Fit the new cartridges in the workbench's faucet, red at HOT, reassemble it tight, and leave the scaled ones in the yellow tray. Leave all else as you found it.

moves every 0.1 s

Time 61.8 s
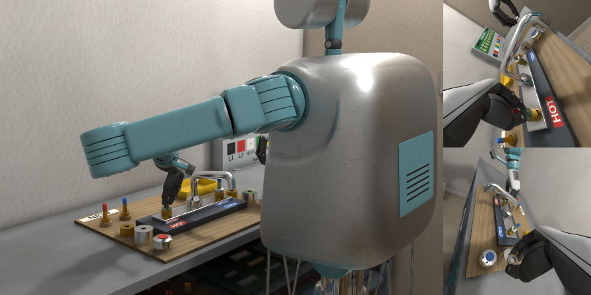C513 R539600634500600500400500493018t516531624i524565625m506563625e628534663 L465611586472596509469500405002t515462624i524445626m506443625e449555491

R500500500 L500495500
L500495500t502480492
Rt500508498m500497499 L500495500m500510495
Rt500506498i500497499m500498499
L500496500
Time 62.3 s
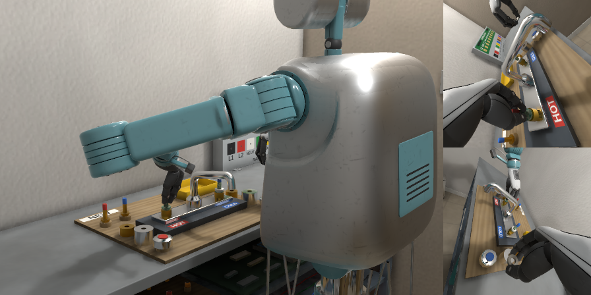C513 R539600634500600500400500493018t515530624i524564625m506563625e628534663 L464611586472596509469500405001t516461624i525446626m507443625e448555491

L500495500
L500495500
L501495500
L501493500
L501492500
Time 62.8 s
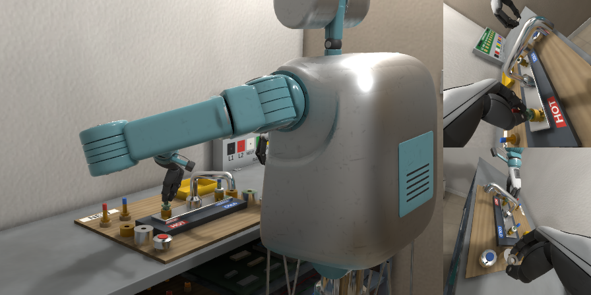C513 R539600634500600500400500493019t515530624i524564625m506563625e628534663 L464609586472595509469500405001t516461624i525446626m507443625e448554491

L501493500
L500495499
L500496499
L500496499
L501495500
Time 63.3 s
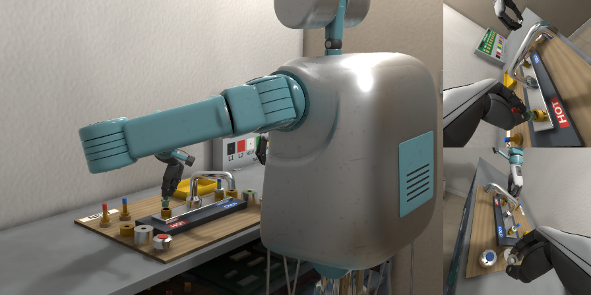C513 R539600634500600500400500493019t515530624i524564625m506563625e628534663 L464606586472595509469500405001t516461624i525446625m507443625e448553490

hold
L500497500
hold
L500500500
L500501500t501486495i498507497m499508496
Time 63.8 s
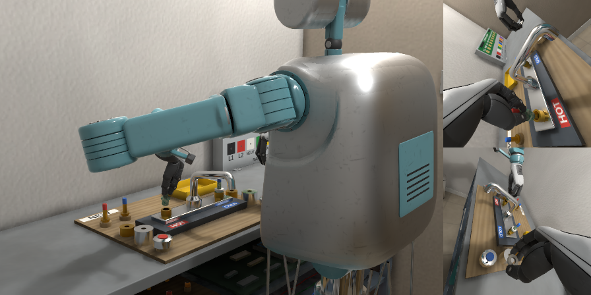C513 R539600634500600500400500493019t515530624i524564625m506563625e628534663 L465605586472595509469500405001t516461624i525446625m507443625e448552491

hold
L500499500t501487496i498506498m499507497
L500494500501499499500t501489496m500506497
L500488502502498499500t501490497i498505499
L500488514502497499500t500491497m500505498
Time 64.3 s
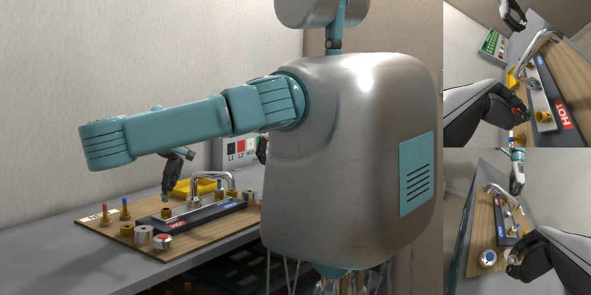C513 R539600634500600500400500493019t515530624i524564625m506563625e628534663 L464602587473596510471502404002t516462624i525446626m506443625e448552490

L501491529502497499500t500492497i498505498
L502495544501495499500i499504498
L502497553501494499500
L502498556501493498500e504503557
L502499557500493499500t501491497
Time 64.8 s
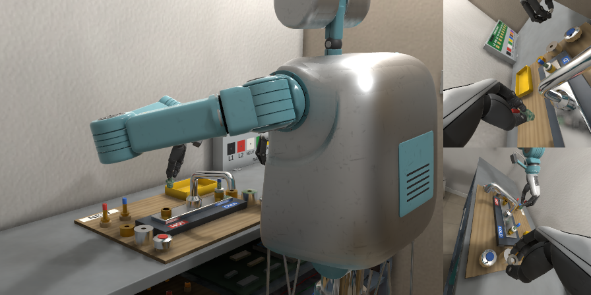C513 R539600634500600500400500493019t515530624i524564625m506563625e628534663 L466600612474596509481504402002t515462624i525446626m506443625e448554513

L503500557500492499500t501490497i498505499
L503500557501492499500i498505498m500506497
L502499557501492499500
L502500556500492499500
L502507555500493499500m500505498
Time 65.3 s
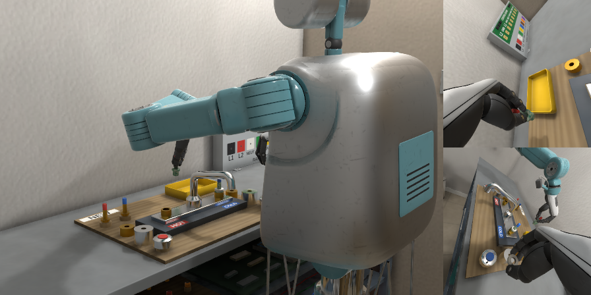C513 R539600634500600500400500493019t515530624i524564625m506563625e628534663 L467600638476597505494503400002t516462624i524446625m506443625e459554542

L502514551501494499500
L501522537501495499500
L500527521501496500500
L499524509501497500500
L499516503501498500500e505504503
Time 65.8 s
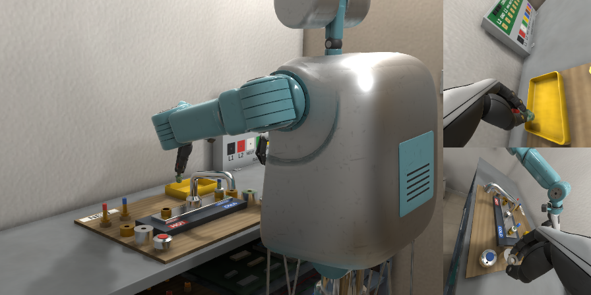C513 R539600634500600500400500493019t515530624i524564625m506563625e628534663 L468611655478597503503504400002t516462624i524446625m506443625e473558558

L500508500t500491497i499504499e500499501
L500503500t500493498i499503499m500504498e499497500
hold
hold
hold
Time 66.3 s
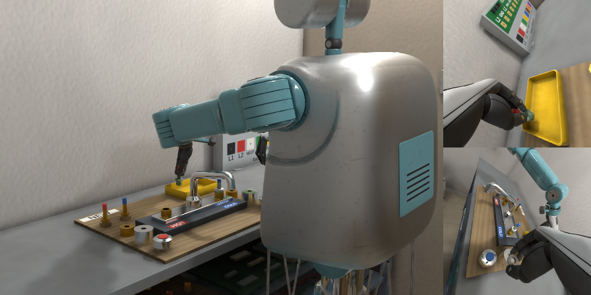C513 R539600634500600500400500493019t515530624i524564625m506563625e628534663 L468612655477597503503504400003t516462624i524446626m507443625e473557558

L499504499499500500500
L499508498498500500500
L499510498498500499500
L499510498
L499510498500500498500
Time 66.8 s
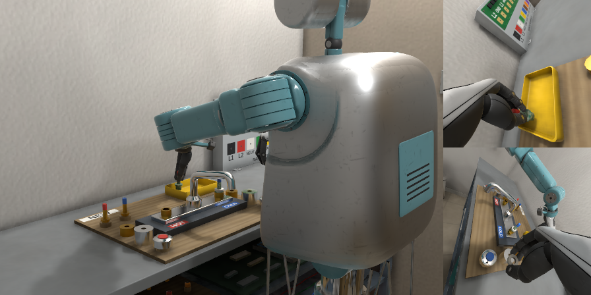C513 R539600634500600500400500493019t515530624i524564625m506563625e628534663 L468616654478598501503502400003t516462624i524446626m507443625e474559558

L498509498
L498508498
L499506499t500494498i499502499m500503499
Lt500498500i500501500m500501500
L500501500t500501500i500499500m500499500
Lt500501500i500499500m500499500
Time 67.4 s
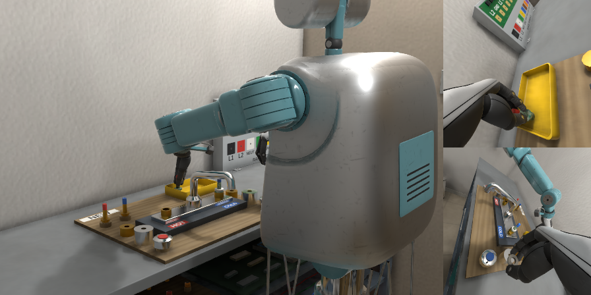C513 R539600634500600500400500493019t515530624i524564625m506563625e628534663 L468619654480598501503502400004t515463625i525445626m507443625e475560558

Lt500502500i500498500m500498500
Lt500503500i500497500m500498500
Lt500506500i500492500m500494500
Lt500507500i499490500m500492500
Lm500495500
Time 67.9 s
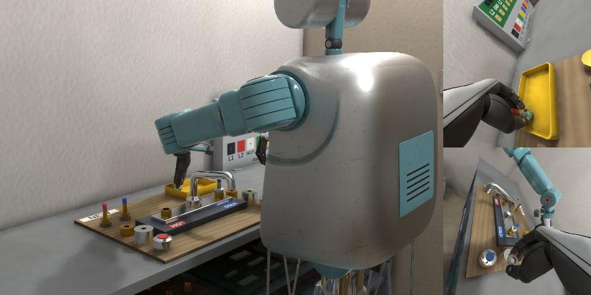C513 R539600634500600500400500493019t515530624i524564625m506563625e628534663 L467620654480598501503502400015t515468625i524439626m507437625e475560558

Li500497500
hold
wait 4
L500499500
L500498500
L500497500
